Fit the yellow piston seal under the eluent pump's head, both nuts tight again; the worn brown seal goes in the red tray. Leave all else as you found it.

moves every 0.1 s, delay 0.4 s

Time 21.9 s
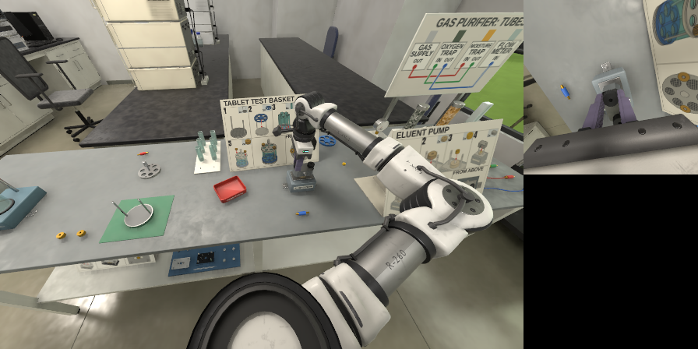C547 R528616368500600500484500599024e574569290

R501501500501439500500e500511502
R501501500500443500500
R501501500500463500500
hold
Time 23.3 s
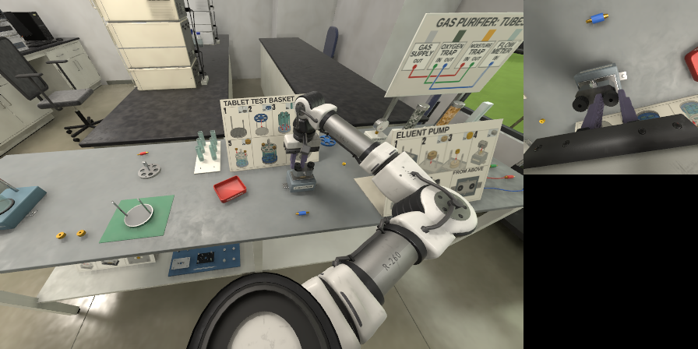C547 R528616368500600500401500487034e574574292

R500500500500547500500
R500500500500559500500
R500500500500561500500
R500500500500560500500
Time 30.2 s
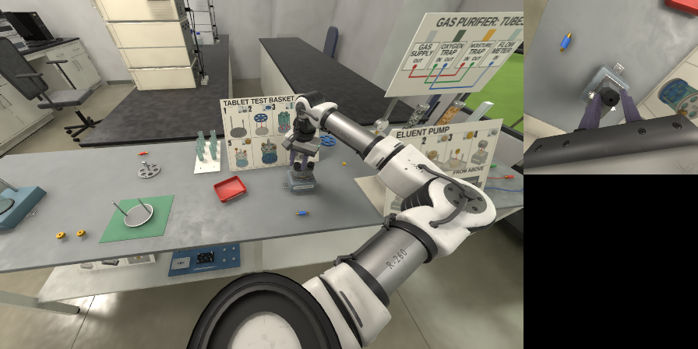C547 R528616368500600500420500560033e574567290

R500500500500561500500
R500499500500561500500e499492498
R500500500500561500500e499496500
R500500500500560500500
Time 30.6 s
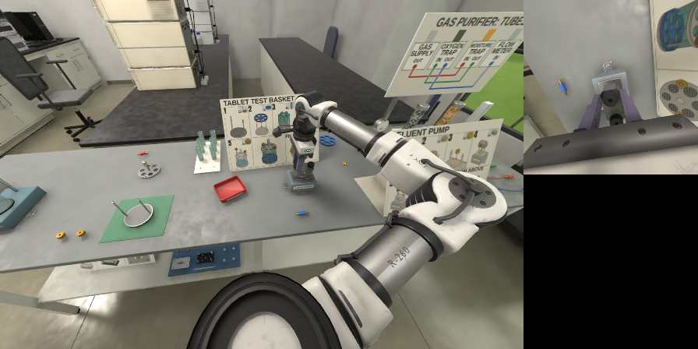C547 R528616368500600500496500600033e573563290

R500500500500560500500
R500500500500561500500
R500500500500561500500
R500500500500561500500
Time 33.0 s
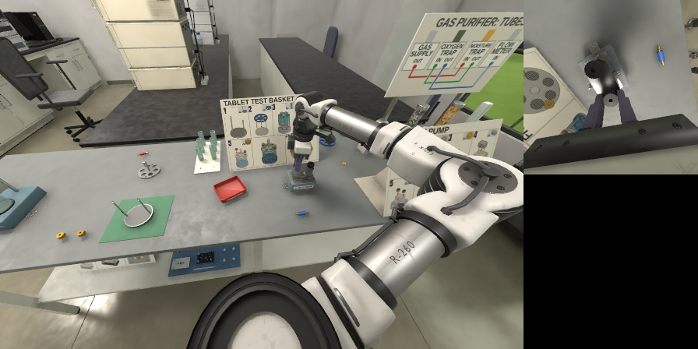C547 R528616368500600500499500400024e571554288

R501499500500439500500e503514501
R500499500500439500500
R500499500500439500500
R501499500500439500500
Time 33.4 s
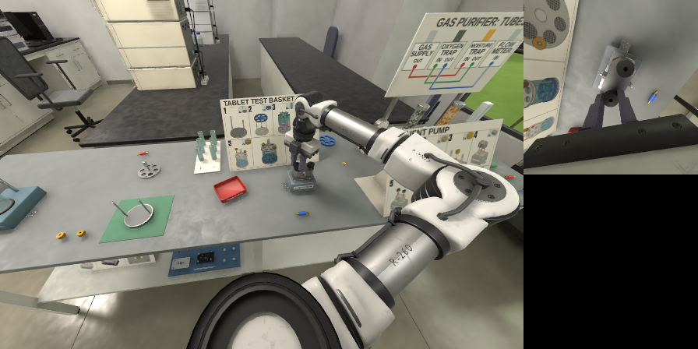C547 R528616368500600500577499436024e572559289

R501499500500439500500
R501499500500440500500
R501499500500440500500
R501498500500439500500
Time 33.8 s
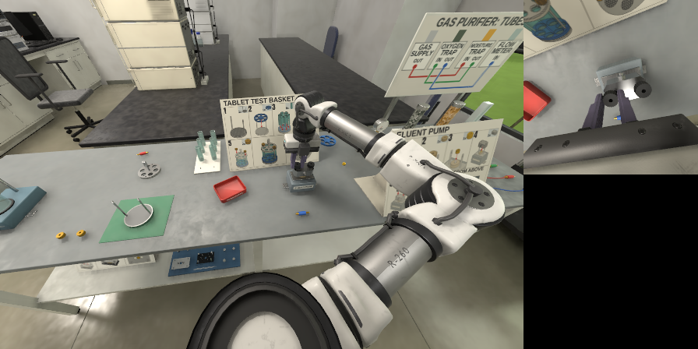C547 R528616368500600500598500519024e573564290

R501498500500439500500
R501498500500439500500e501511501
R501498500500439500500
R501498500500439500500
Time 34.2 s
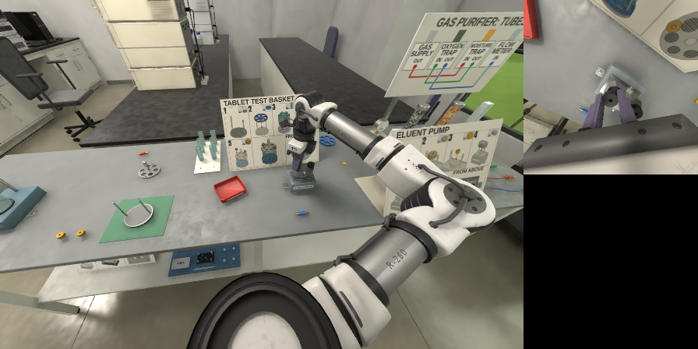C547 R528616368500600500548500588024e574568290

R501498500500439500500e500500500
R501498500500439500500e500490498
R501498500500440500500
R501498500500440500500
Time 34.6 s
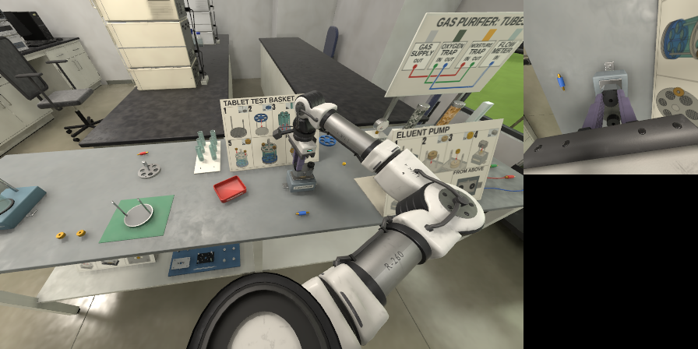C547 R528616368500600500463500593024e574572291

R501497500500443500500
R501498500500463500500
R500500500500486500500
hold
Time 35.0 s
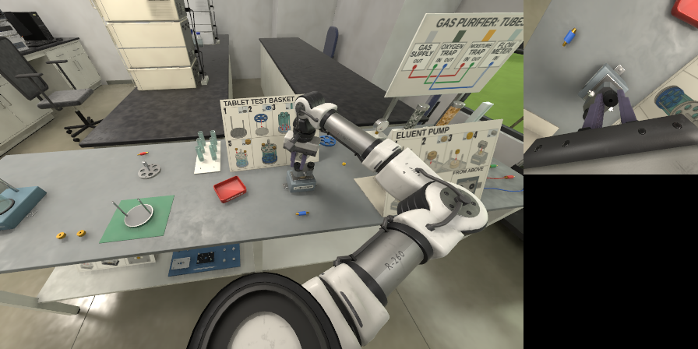C547 R528616368500600500405500531024e574571291

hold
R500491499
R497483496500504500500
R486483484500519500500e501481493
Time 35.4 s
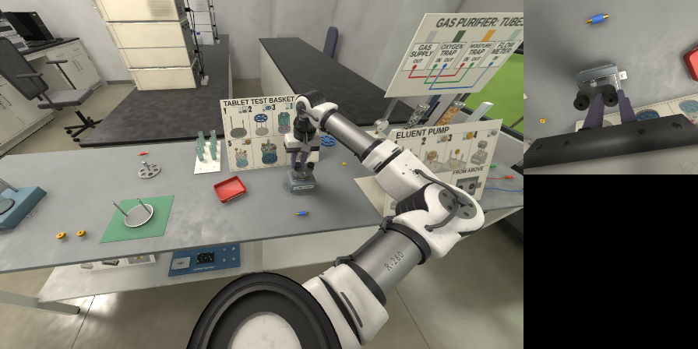C547 R528615368500600500401500487024e574572291

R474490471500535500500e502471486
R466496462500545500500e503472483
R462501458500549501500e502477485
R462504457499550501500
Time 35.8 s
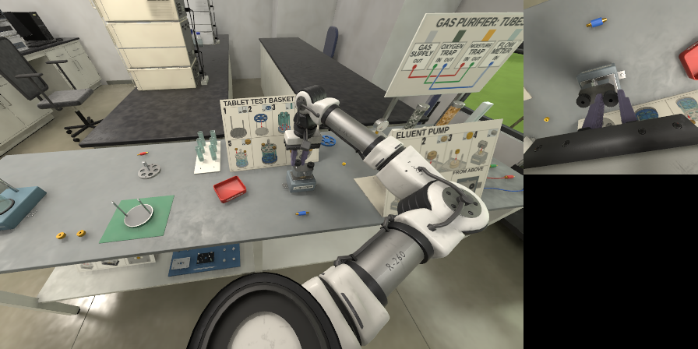C547 R527611366500600500400500493025e574570291

R463506458499551501500
R468512463500551501500e499491495
R474520471500550501500
R482530481500547501500
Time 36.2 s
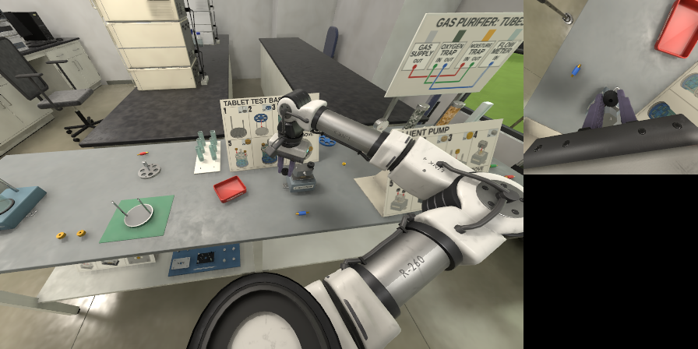C547 R513610350501600501416500555024e575559285

R489537489500545501500
R495543494500543501500
R498544498500540501500
R499537500500533501500
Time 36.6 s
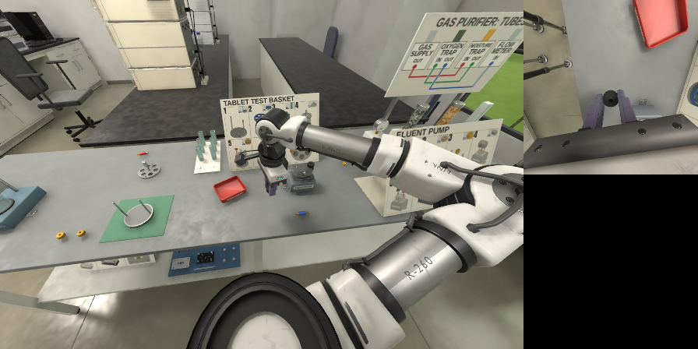C547 R501616336501600500474500596024e574553282

R500529500500524500500
R501520500500513500500
R500514500500505500500
R500507500
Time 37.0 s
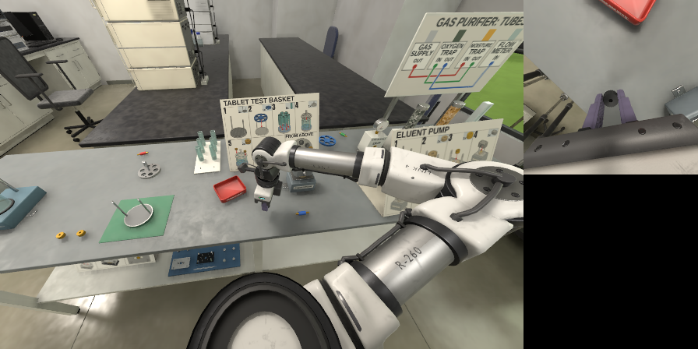C547 R499634334500600500533500594024e573554285

hold
hold
R500500500500500500518
hold
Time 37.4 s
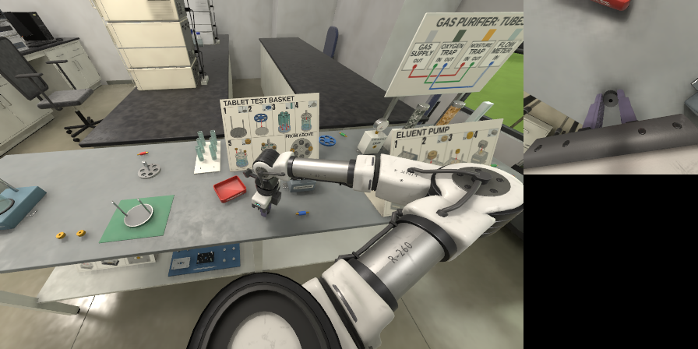C547 R499642334500600500549500587024e573557288

hold
hold
hold
hold
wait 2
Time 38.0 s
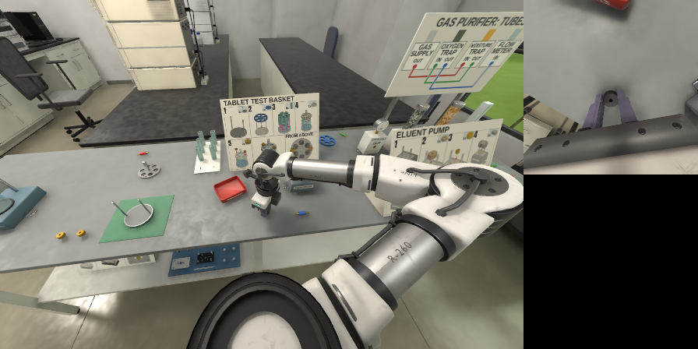C547 R499642334500600500549500587031e573557288

R500492500
R500481500500503500500
R500467500500517500500
R500456500500532500500e502489489
R502450501500541500500e504495489
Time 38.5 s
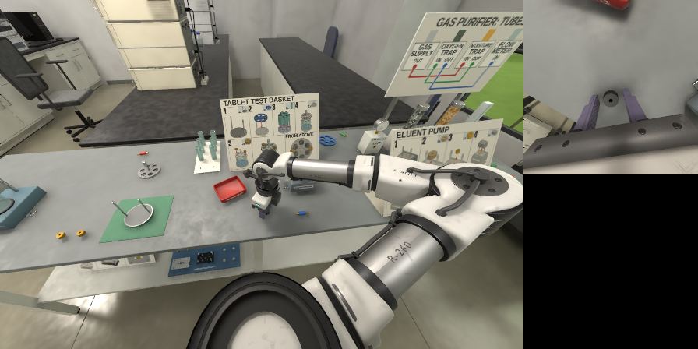C547 R499642334500600500548500587042e573557288

R505449503500545500500e504496490
R513455510500548500500e503497492
R522465517499550500500e503498492
R532480526499550501500e501494492
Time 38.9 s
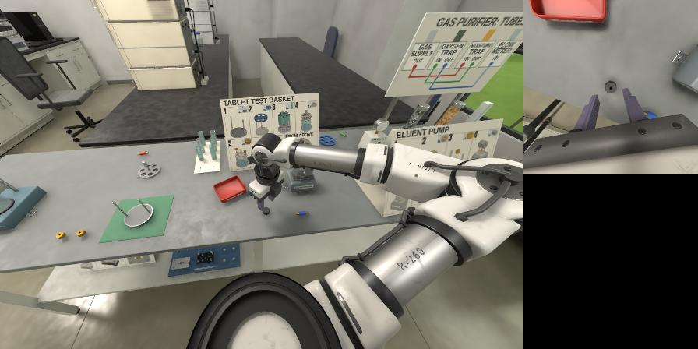C547 R499626334500600500573500569042e573552284

R539491532500548500500e503501495
R542497535500545500500e503508500
R542500535500544500500e501506502
R543501535500544500500e498500504
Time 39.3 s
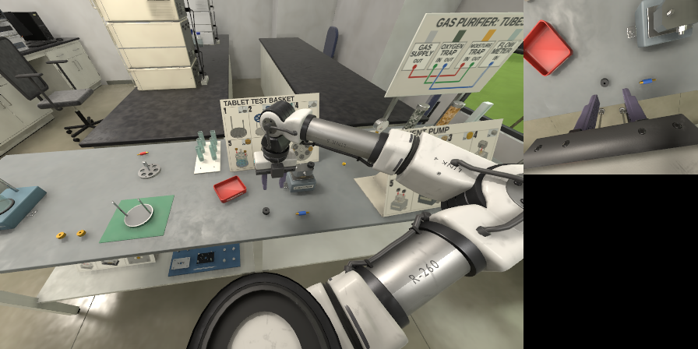C547 R506609340500600500600500506042e574551280

R542500535500543499500
R541501534500542499500
R538504531500539500500
R527512522500527500500
